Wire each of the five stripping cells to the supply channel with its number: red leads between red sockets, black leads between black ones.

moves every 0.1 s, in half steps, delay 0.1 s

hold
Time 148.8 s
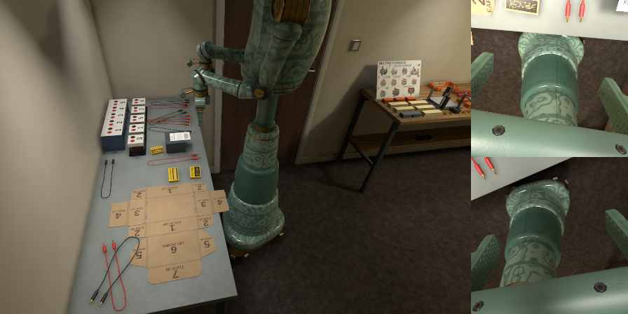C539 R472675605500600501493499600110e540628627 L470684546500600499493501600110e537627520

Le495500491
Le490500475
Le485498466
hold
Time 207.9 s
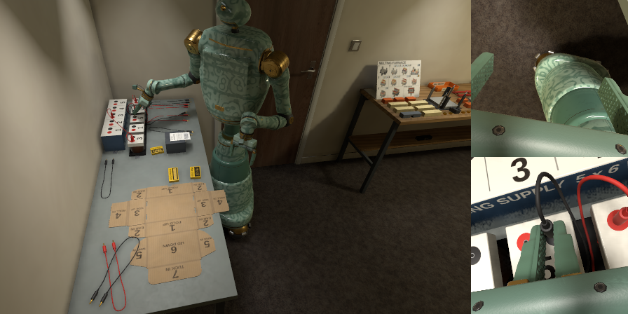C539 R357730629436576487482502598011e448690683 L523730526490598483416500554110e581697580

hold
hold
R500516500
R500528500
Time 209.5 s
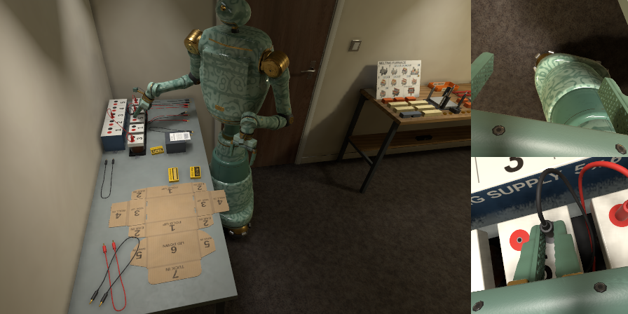C539 R358734629437576487482502598011e449690682 L523730526490598483416500554110e581697580

hold
hold
hold
R500498500500500500521
R499496498498500501500
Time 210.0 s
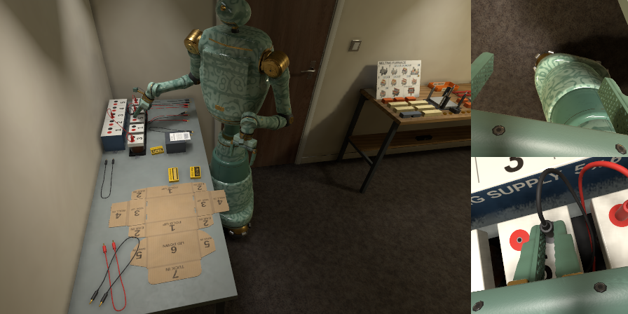C539 R358734629437576487482502598011e449690682 L523730526490598483416500554110e581697580

R499494498497500500500
hold
R508492501
R531476506
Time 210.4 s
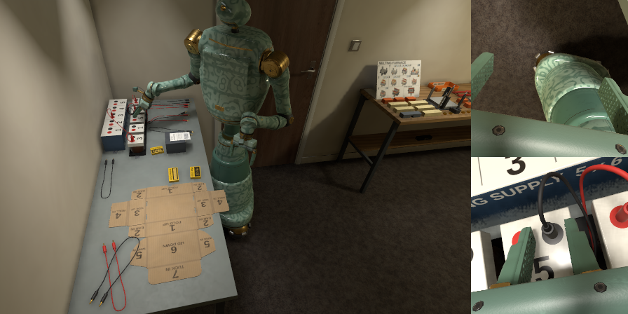C539 R357733629437576486482503598032e449690682 L523730526490598483416500554110e581697580

R556460509501500494500
R575450501501504479500
R581454489497506461500
R572472475491506448500e480516472
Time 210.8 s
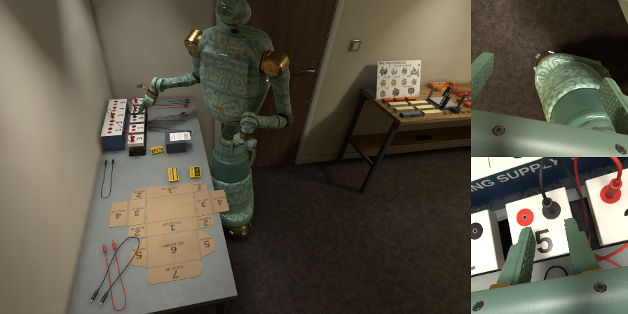C539 R368726630441580487483504599032e455689684 L523730526490598483416500554110e581697580

R567490469485504440500e465514472
R571506471482502437500
R585518475482502437500
R595526477487500436500
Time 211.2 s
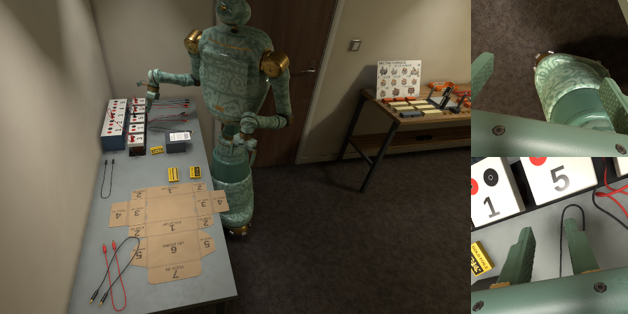C539 R383723625476595480491518598032e450692679 L523730526490598483416500554110e581697580

R600530481494500435500
R603532484502500436500
R605534484510500436500e454484517
R605532487518500436500e448486506
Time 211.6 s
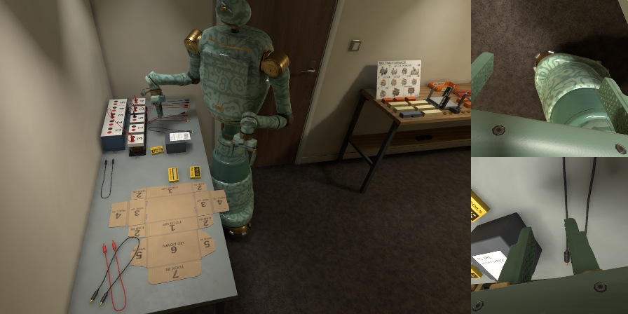C539 R403730620518595475502525597032e445689683 L523730526490598483416500554110e581697580

R604536488523502440500e455492495
R606550488523504443500e476504480
R598558488519506451500e499518470
R571548489511504466500e513520471
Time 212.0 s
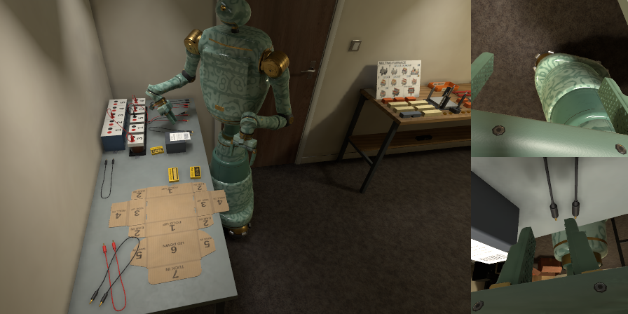C539 R425738617557581487511508599032e438688682 L523730526490598483416500554110e581697580

R542532492505502481500e515514477
R520516496
R506504498500500497500
R500500500
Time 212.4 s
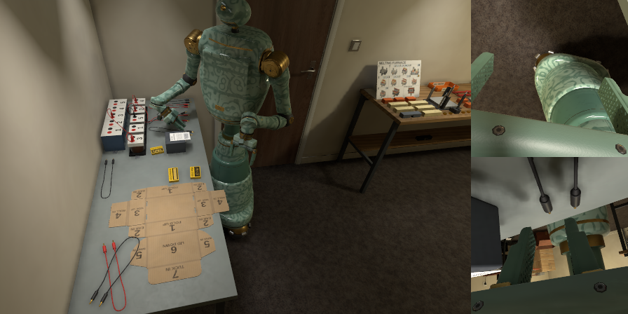C539 R436746616570571490514500599032e440691677 L523730526490598483416500554110e581697580

hold
R506506501500502500490
R519518498
R527532496
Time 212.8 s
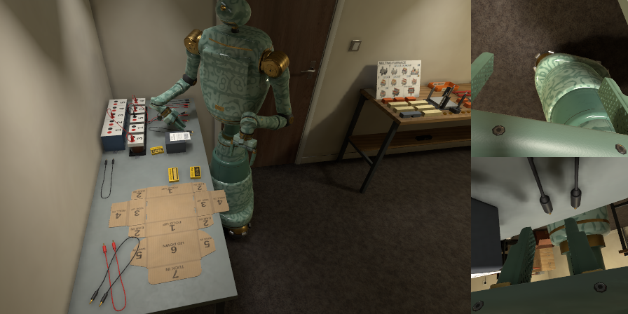C539 R436746616570571490514500599022e440692677 L523730526490598483416500554110e581697580

R526540494
R519538495e534516478
R509528498501502502500
R503518500
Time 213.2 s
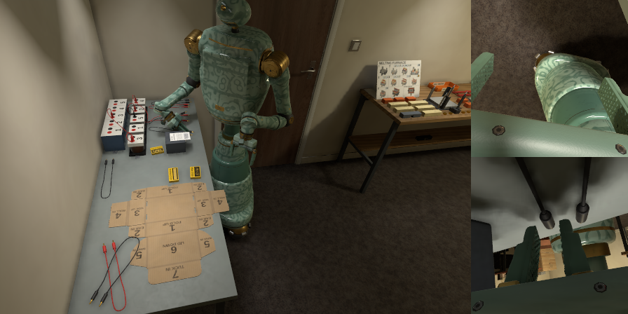C539 R441754615570570490514500599022e447694673 L523730526490598483416500554110e581697580

hold
hold
R500502500500500500478
hold
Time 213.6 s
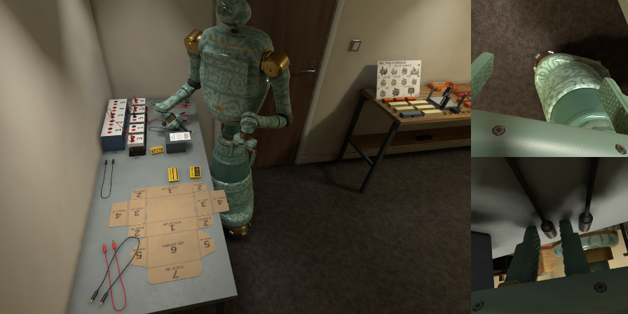C539 R442756615570571489515500599022e448695672 L523730526490598483416500554110e581697580

hold
hold
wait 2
R491472505499500506500
R479442512499498511500
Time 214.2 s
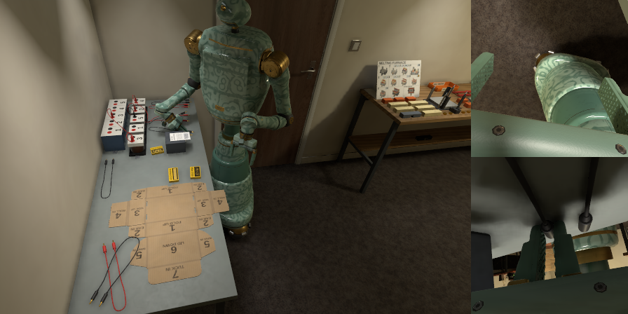C539 R442756615570570489515500599011e448695672 L523730526490598483416500554110e581697580

R452436526497494528500e481474549
R422446540497488544500e491474546
R407454547496486555500e503476542
R401458547495484558500e513480536
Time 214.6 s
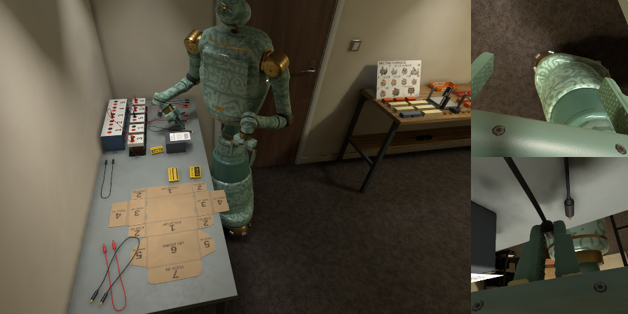C539 R432745620555583491511504599011e445690681 L523730526490598483416500554110e581697580

R401462547495484561500e527486527
R403460545495486561500e538490521
R402458544495486561500e542492517
R400456545495486561500e545492515
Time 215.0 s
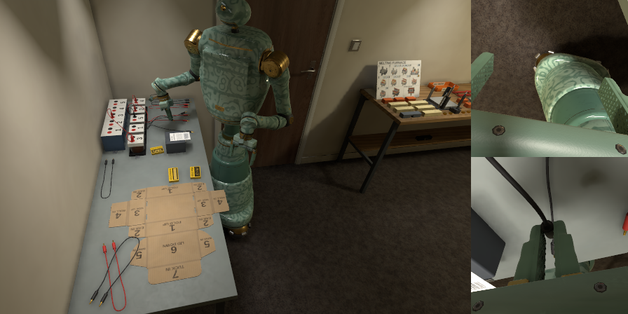C539 R411736629518598491497510599011e450687688 L523730526490598483416500554110e581697580

R400456545495486561500
R398454546495486561500
R396452546495486561500
R391452550495486561500
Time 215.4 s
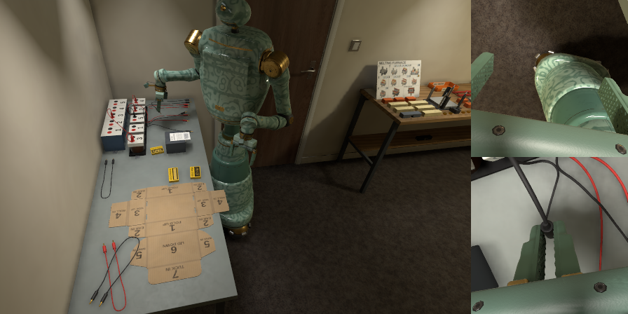C539 R391727638477597487482509598011e458685692 L523730526490598483416500554110e581697580

R386462553496488552500
R382478557497490544500
R380502556497492538500
R395522552496492534500
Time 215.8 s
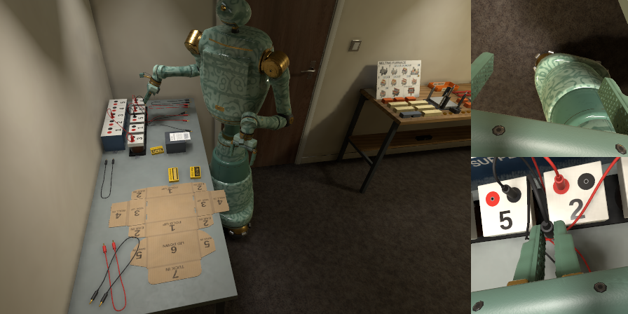C539 R368719649446582481471503596011e459681696 L523730526490598483416500554110e581697580

R431534535499496524500
R467538519499498514500
R489528506
hold
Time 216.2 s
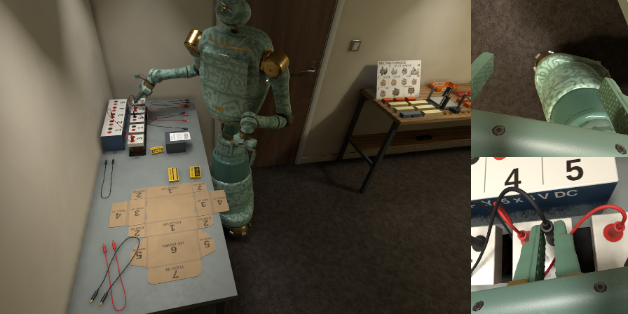C539 R352725657434571477467499594011e456681696 L523730526490598483416500554110e581697580

hold
hold
R500508497
R501516494
